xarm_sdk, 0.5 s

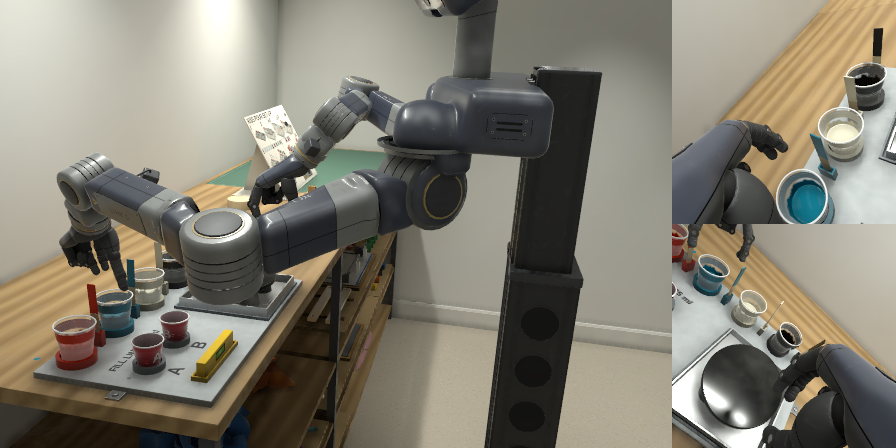R 395 -78 172, 0 0 -100, 99 11 0, 33, tips 15 23 125, 24 71 126, 7 70 125, -10 40 66, -21 39 59. L 612 167 120, -14 -20 -97, -81 58 0, 84, tips 15 3 124, 24 -96 125, 6 -96 125, -10 -40 66, -22 -39 59. Base. Camera 6 1075 538, 21 -93 -29, -97 -23 4
right.set_servo_cartesian([395.5, -78.3, 171.9, 179.7, -0.1, 96.4])
right.set_gripper_position(289)
right.move_thumb(15.1, 23.0, 124.8)
right.move_index(24.0, 70.8, 125.8)
right.move_middle(6.5, 70.4, 125.3)
right.move_ring(-9.6, 40.3, 65.8)
right.move_little(-21.4, 38.8, 59.4)
left.set_servo_cartesian([612.1, 166.8, 120.4, -179.9, -14.0, -125.5])
left.set_gripper_position(743)
left.move_thumb(15.0, 2.9, 124.2)
left.move_index(23.5, -95.9, 125.4)
left.move_middle(6.2, -96.2, 125.3)
left.move_ring(-10.2, -40.2, 65.9)
left.move_little(-21.8, -38.9, 59.4)
base.move(0.0, 0.0, 0.0)

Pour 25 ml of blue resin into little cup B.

right.set_servo_cartesian([395.5, -78.0, 171.9, 179.7, -0.1, 96.4])
right.set_gripper_position(293)
right.move_thumb(14.9, 22.9, 124.8)
right.move_middle(6.5, 70.2, 125.2)
right.move_ring(-9.6, 40.2, 65.8)
right.move_little(-21.3, 38.8, 59.5)
left.set_servo_cartesian([612.2, 164.7, 77.7, -179.9, -14.1, -125.5])
left.set_gripper_position(595)
left.move_thumb(15.2, -7.0, 124.3)
left.move_index(23.5, -86.8, 125.4)
left.move_middle(6.1, -87.3, 125.3)
left.move_ring(-10.3, -40.2, 65.8)
left.move_little(-21.5, -38.9, 59.5)
